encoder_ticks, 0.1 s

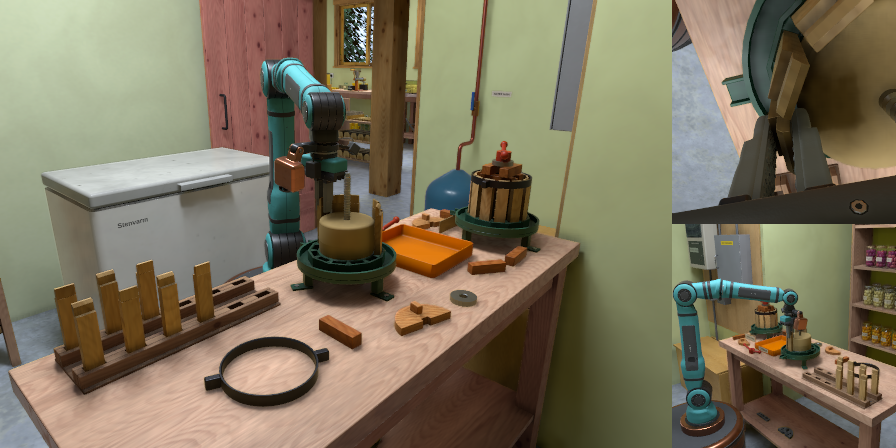R joints -20 -5 105 0 80 60, 573 184 176, -1 -1 -100, 64 76 -1, 13. Base. Camera 1661 273 500, -95 -5 -32, -6 100 0
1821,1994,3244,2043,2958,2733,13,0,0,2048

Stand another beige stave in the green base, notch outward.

1821,1994,3246,2043,2957,2733,34,0,0,2048
